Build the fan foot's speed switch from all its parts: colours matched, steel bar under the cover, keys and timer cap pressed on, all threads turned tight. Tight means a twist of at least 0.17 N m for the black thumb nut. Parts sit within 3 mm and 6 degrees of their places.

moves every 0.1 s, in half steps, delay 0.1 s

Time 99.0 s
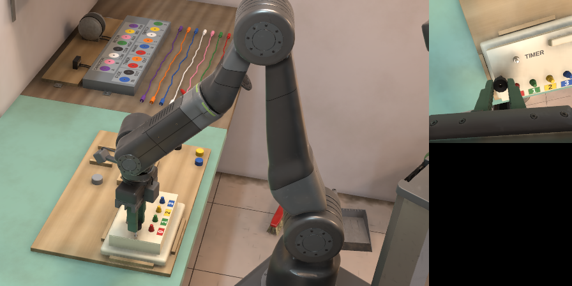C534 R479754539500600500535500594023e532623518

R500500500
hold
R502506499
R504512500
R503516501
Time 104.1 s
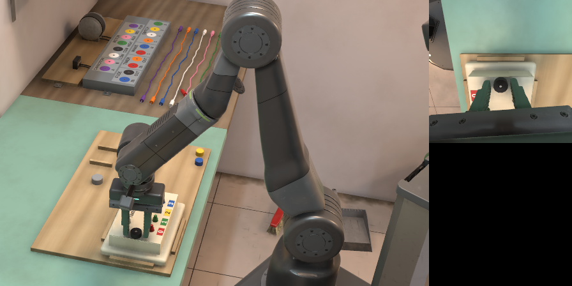C534 R479760539500600500400500498033e527625518

R501498502500386500500
R502500499500386500500
R502500499500388500500
R503498501500388500500
R501498502500388500500
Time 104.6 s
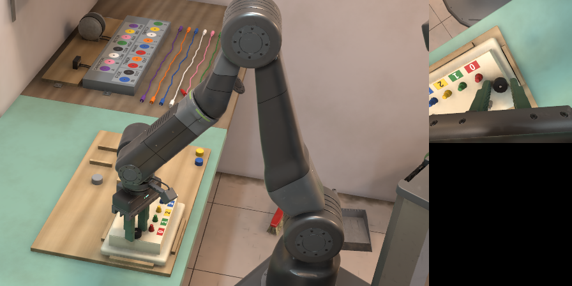C534 R479760539500600500454500411033e527625518

R502500499500388500500
R502500499500386500500
R503498501500386500500
R501498502500388500500
R500498500500388500500
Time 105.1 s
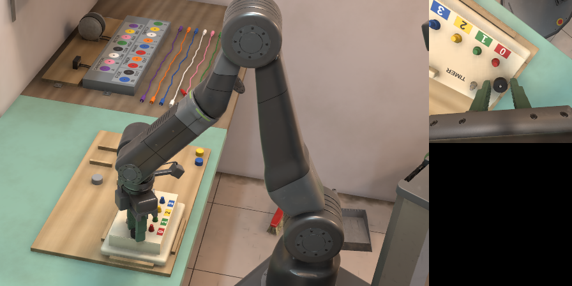C534 R479760539500600500556500417033e527624519

R502500499500386500500
R503500501500386500500
R503498501500388500500
R502498499500388500500
R502500499500388500500
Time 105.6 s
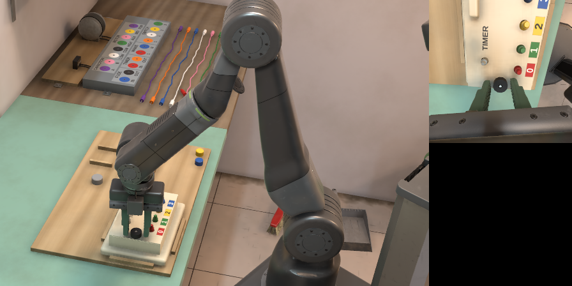C534 R479760539500600500600500509033e527625519

R501500502500386500500
R501498502500412500500
R502498499500458500500
hold
hold
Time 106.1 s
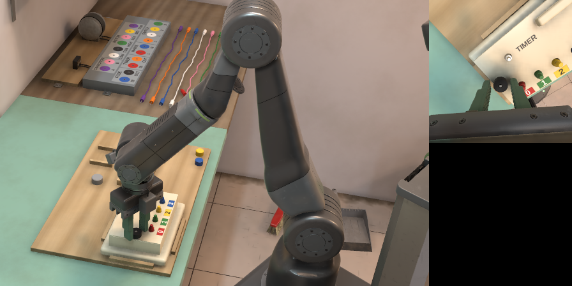C534 R479760539501600500569499573033e527625518

hold
R501500502498500501467
hold
hold
hold
hold
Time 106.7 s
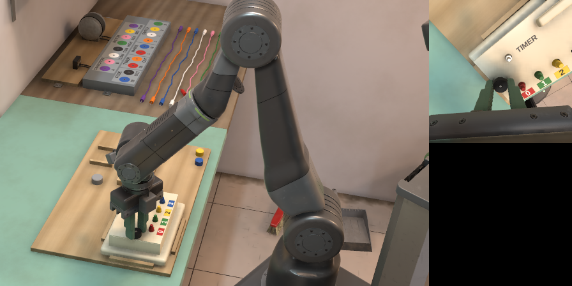C534 R479760539500600499569500573024e527625519

hold
R502498499500526500500
R503498501500572500500
R502498499500602500500
R502498499502612499500
R502498499502614499500
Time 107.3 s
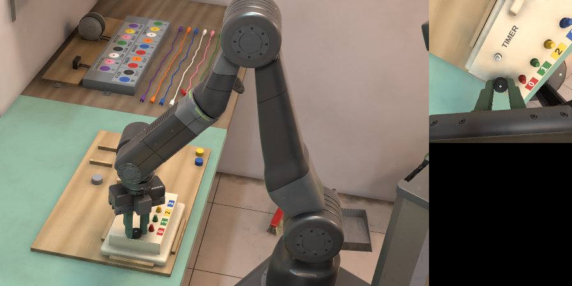C534 R479760539500600499597500524023e527625519

R502498499500612500500
R502498499500612500500
R502498499500614500500
R502498499500614500500
R502498499500612500500
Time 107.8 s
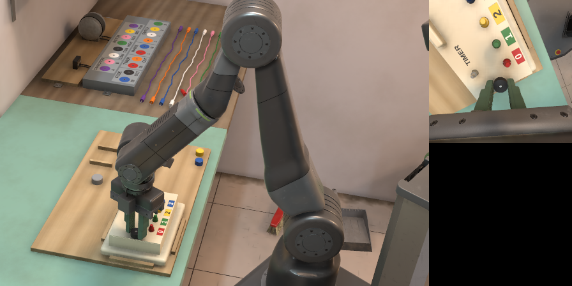C534 R479760539500600500575500434023e527625518

R502498499500612500500
R500498500500614500500
R500498500500614500500
R500498500500612500500
R500498500500612500500
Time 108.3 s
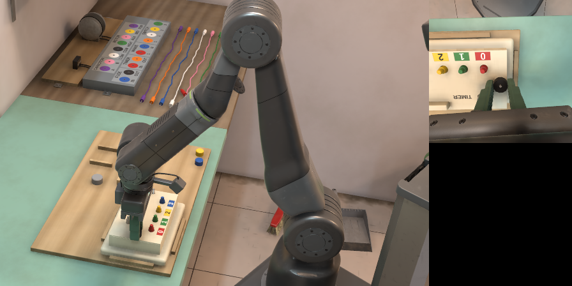C534 R479760539500600500478500402023e527625518

R501498502500614500500
R501498502500614500500
R501498502500612500500
R501498502500612500500
R503498501500614500500
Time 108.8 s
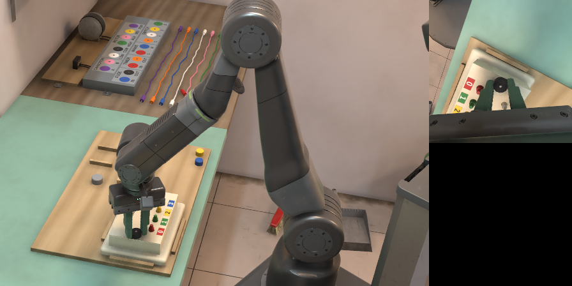C534 R479760539500600500404500472023e527625518

R503498501500614500500
R503498501500612500500
R503498501500586500500
R503498501500542500500
hold
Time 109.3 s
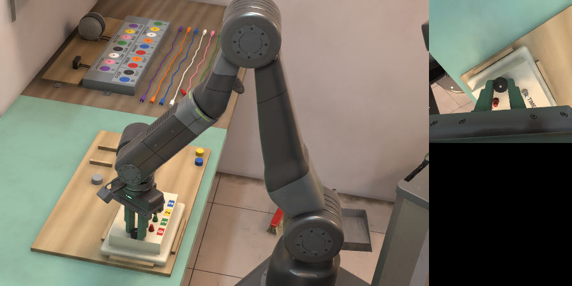C534 R479760539500600500424500565023e527625518

hold
R503498501500500500510
hold
hold
hold
R503498501500492500500
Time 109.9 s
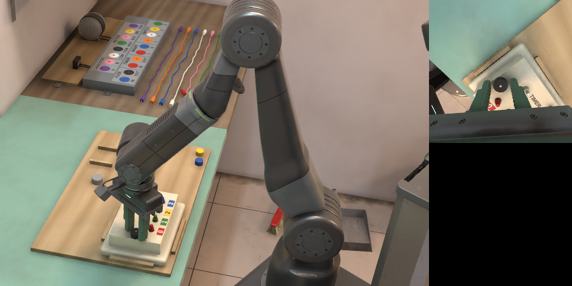C534 R479760539500600500428500569033e527625519

R500498500500452500500
R500498500500410500500
R502500499500392500500
R503500501500388500500
R503498501500386500500
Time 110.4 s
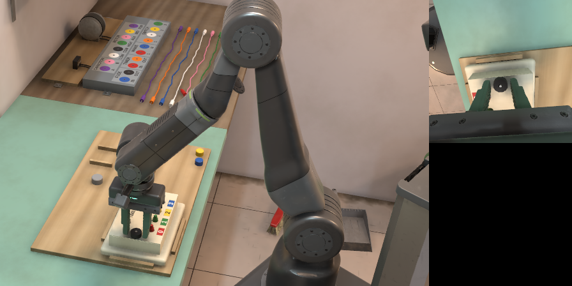C534 R479760539500600500400500509033e527625518

R500498500500388500500
R502500499500388500500
R503500501500386500500
R503498501500386500500
R500498500500388500500
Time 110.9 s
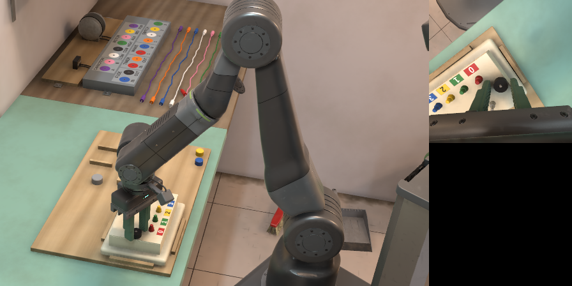C534 R479760539500600500445500417033e527624518

R500500500500388500500
R503500501500388500500
R503498501500388500500
R502498499500386500500
R500500500500386500500
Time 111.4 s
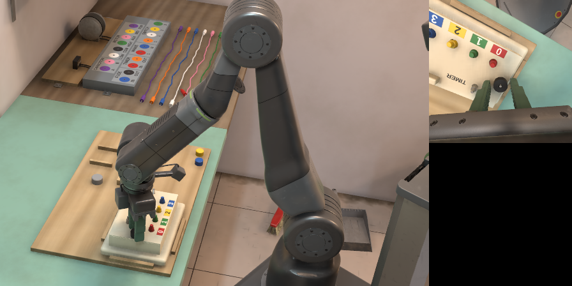C534 R479759539500600500546500411033e527624518

R501500502500388500500
R503500501500388500500
R502498499500386500500
R502498499500386500500
R501498502500388500500
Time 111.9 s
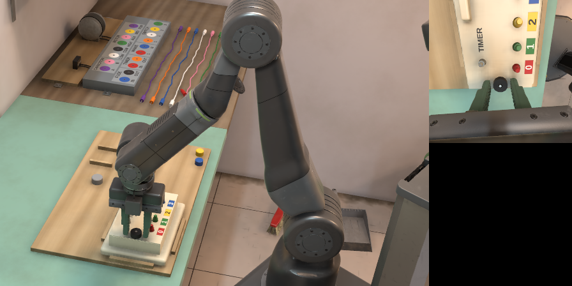C534 R479760539500600500600500499033e527624518

R501500502500388500500
R502500499500394500500
R502500499500434500500
hold
hold
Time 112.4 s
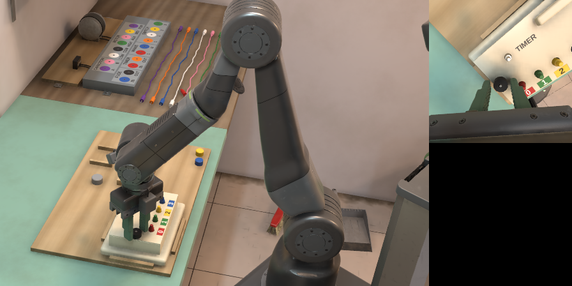C534 R479760539500600500569500572033e527625518

hold
R503498501500500500467
hold
hold
hold
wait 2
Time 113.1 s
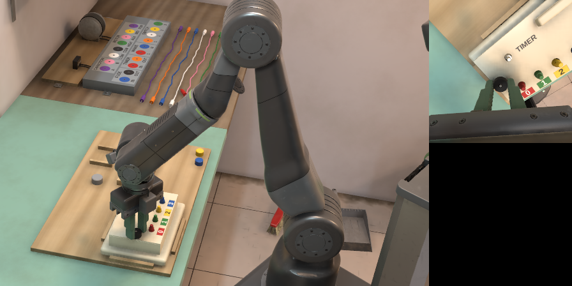C534 R479760539500600500569500572023e527624518

R502500499500526500500
R502500499500570500500
R502500499500602500500
R503500501500612500500
R503500501500612500500
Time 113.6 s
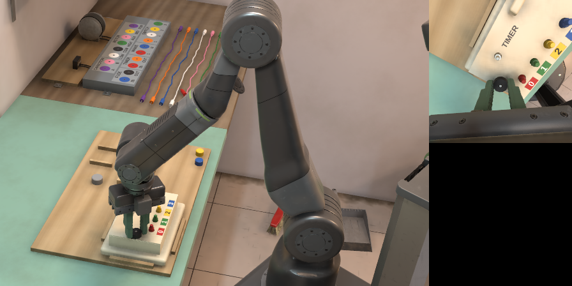C534 R479760539500600500594500535023e527625518

R503500501500612500500
R502500499500614500500
R502500499500614500500
R502500499500612500500
R503498501500612500500
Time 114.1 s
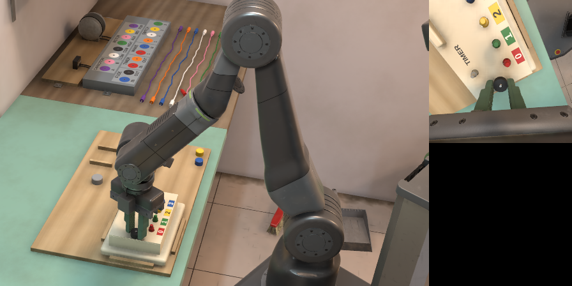C534 R479760539500600500575500434023e527625519

R503498501500614500500
R503498501500614500500
R502498499500612500500
R502498499500612500500
R502498499500614500500
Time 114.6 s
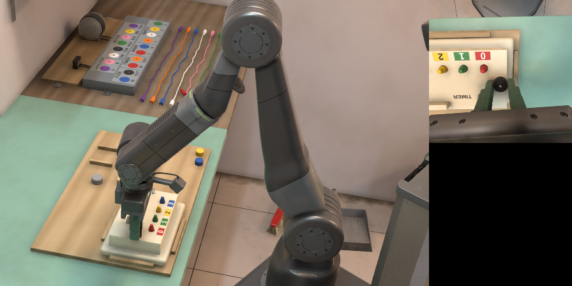C534 R479760539500600500479500402023e527624519

R503498501500614500500
R503498501500612500500
R502498499499612498500
R502498499499614498500
R502498499500614500500
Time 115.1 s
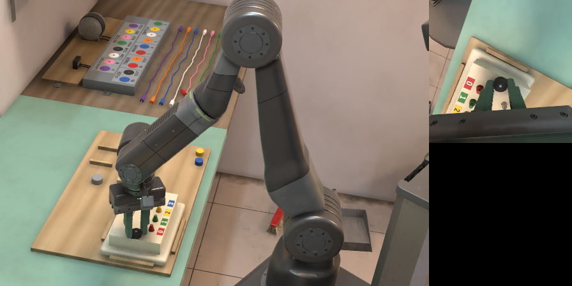C534 R479760539500600500404500472023e527624519

R503498501500612500500
R503498501500612500500
R503498501500588500500
R502498499500542500500
hold
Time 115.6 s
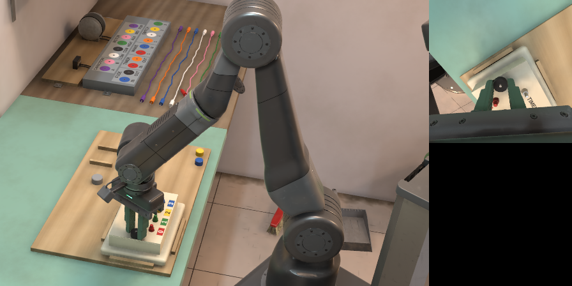C534 R479760539500600500424500565023e527624519

hold
hold
hold
R503498501500500500510
hold
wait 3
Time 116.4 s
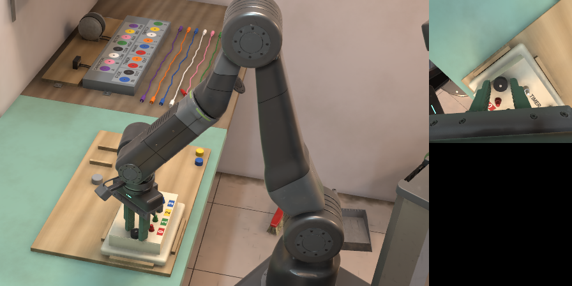C534 R479760539500600500427500569033e527624519

hold
R500500500500476500500
R500500500500430500500
R502498499500398500500
R502498499500388500500
R503500501500386500500
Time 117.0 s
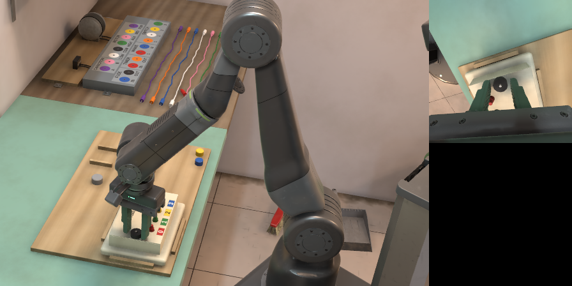C534 R479760539500600500402500520033e527624518

R501500502500386500500
R501498502500388500500
R502498499500388500500
R502500499500388500500
R502500499500388500500
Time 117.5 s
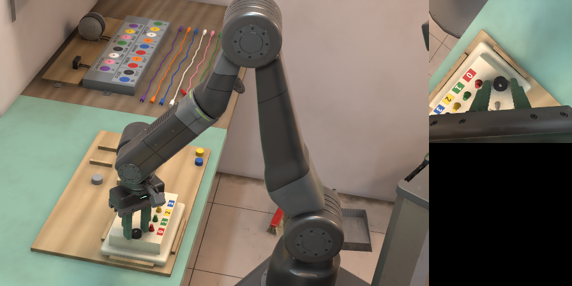C534 R479760539500600500428500431033e527624518

R501498502500386500500
R503498501500386500500
R503500501500388500500
R502500499500388500500
R500500500500386500500
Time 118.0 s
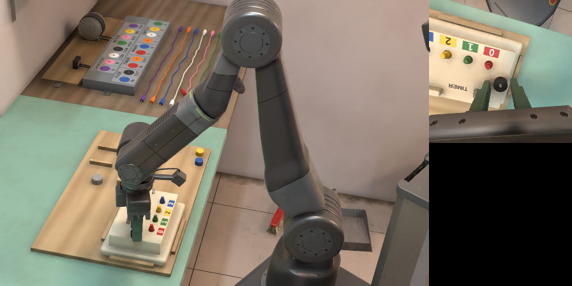C534 R479760539500600500526500404033e527624518

R500498500500386500500
R503498501500388500500
R503498501500388500500
R503500501500388500500
R502500499500388500500
